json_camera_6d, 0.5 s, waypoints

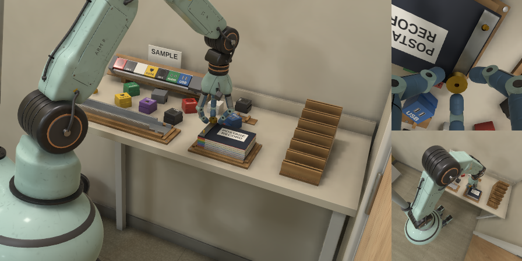R 54 -40 1341, -7 87 49, -87 -30 40, 33, tips 0 -24 146, 21 13 146, -21 12 146. Base. Camera 698, 7 -87 -49
{"arm": {"position": [0.054, -0.040, 1.341], "rotation": [-0.492, 0.399, -0.774, -0.868, -0.296, 0.399], "gripper": 0.033, "thumb": [0.000, -0.024, 0.146], "index": [0.021, 0.013, 0.146], "middle": [-0.021, 0.012, 0.146]}, "base": [0.000, 0.000, 0.000]}

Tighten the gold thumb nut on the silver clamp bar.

{"arm": {"position": [0.054, -0.040, 1.342], "rotation": [0.449, 0.470, -0.760, -0.891, 0.168, -0.422], "gripper": 0.024, "thumb": [0.000, -0.020, 0.146], "index": [0.018, 0.011, 0.146], "middle": [-0.017, 0.010, 0.146]}, "base": [0.000, 0.000, 0.000]}
